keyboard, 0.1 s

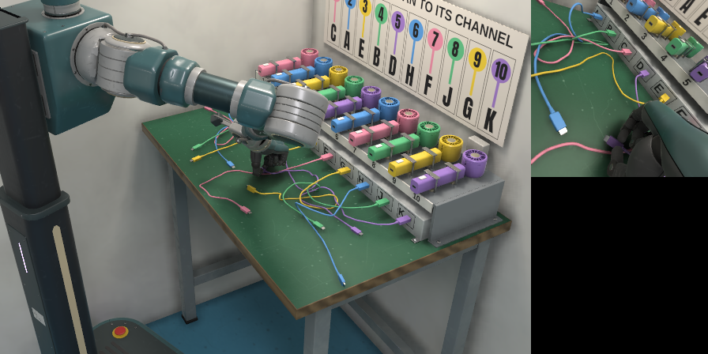R -3 892 1373, -4 100 3, 53 -1 85, 0, tips 19 34 107, 19 55 107, 7 44 68, -10 40 60, -21 40 55. Base. Camera 892, 0 55 83, 100 0 0

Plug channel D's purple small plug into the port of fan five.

> a1 r3 x1
